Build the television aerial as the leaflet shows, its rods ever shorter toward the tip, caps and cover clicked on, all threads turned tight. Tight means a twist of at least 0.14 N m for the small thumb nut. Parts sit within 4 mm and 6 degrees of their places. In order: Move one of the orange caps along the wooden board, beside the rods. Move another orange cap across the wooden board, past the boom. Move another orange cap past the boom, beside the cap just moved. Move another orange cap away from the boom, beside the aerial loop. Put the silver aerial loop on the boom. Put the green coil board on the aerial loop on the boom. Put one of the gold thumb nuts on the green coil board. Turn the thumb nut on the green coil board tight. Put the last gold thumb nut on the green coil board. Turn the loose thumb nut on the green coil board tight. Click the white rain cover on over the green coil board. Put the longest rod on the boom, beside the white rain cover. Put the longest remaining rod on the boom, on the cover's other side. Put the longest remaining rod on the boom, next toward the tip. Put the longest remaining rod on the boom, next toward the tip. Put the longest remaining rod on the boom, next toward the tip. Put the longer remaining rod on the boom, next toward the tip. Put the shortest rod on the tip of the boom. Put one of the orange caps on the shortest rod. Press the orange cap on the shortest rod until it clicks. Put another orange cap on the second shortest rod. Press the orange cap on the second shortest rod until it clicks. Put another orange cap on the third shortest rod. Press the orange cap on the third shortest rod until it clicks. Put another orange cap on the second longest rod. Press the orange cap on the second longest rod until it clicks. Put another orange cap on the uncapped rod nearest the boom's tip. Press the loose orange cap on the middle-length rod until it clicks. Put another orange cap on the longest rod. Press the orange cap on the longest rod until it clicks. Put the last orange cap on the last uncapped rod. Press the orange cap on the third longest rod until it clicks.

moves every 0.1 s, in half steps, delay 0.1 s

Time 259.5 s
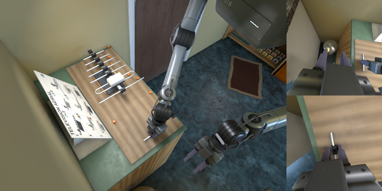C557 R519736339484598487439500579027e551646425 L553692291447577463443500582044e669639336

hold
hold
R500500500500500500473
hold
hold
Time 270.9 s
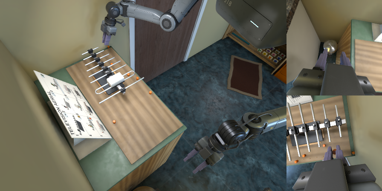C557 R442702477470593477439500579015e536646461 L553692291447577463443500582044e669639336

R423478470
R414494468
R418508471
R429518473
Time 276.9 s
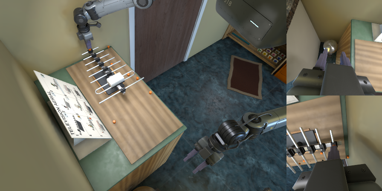C557 R420707469500600500439501579000e502618466 L553692291447577463443500582044e669639336

R506518494
R508524490
R511528488
hold
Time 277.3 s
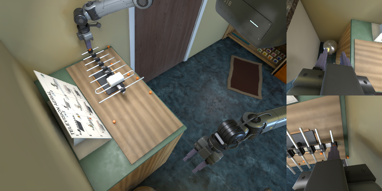C557 R419707470500600500439500579000e502618466 L553692291447577463443500582044e669639336

hold
R509520492
R507514493
R505508497
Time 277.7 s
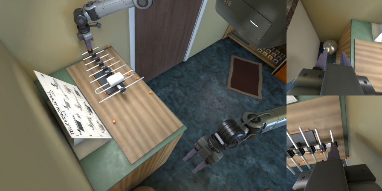C557 R420707469500600500439500579000e502618466 L553692291447577463443500582044e669639336

R500506500
R500506500
R500506500501500502500
hold
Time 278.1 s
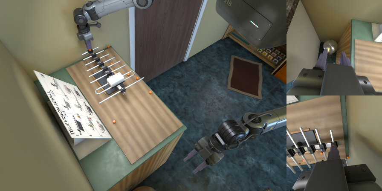C557 R420707469501600500439500579000e502618466 L553692291447577463443500582044e669639336

hold
R500490500
R501474502498502501500
R503468505496508505500
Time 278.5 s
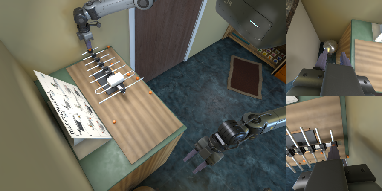C557 R420705470500600500439500580000e504620466 L553692291447577463443500582044e669639336

R508472509495518508525
R516486514495526510500
R519498519491530512500
R520508521492532514500
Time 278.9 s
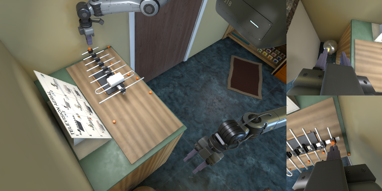C557 R422701472493600497452500588009e511628467 L553692291447577463443500582044e669639336

R518512522495532515500
R517514520495532515500
R517514520495532515500
R516514523496534517500
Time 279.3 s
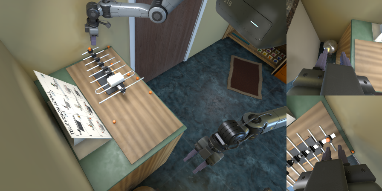C557 R427703477479598495478500598025e525639466 L553692291447577463443500582044e669639336

R518516522498534515500
R518516522498532515500
R516514523501532516500
R517514524502532515500
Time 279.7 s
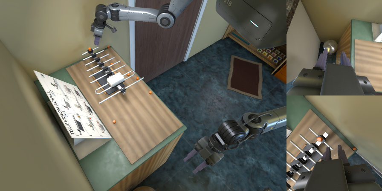C557 R430706482467594501504500600025e537645466 L553692291447577463443500582044e669639336

R517514524502532515500
R517514524503532517500
R519514523503532517500e544516499
R520514525505532516500e539512499
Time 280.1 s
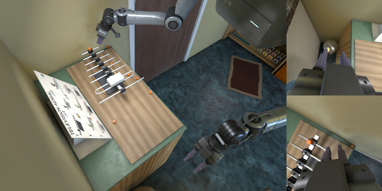C557 R434709487459590511525500597025e544648467 L553692291447577463443500582044e669639336

R519512526507532515500
R519512526507532515500
R520514525507532515500
R521514527508534514500
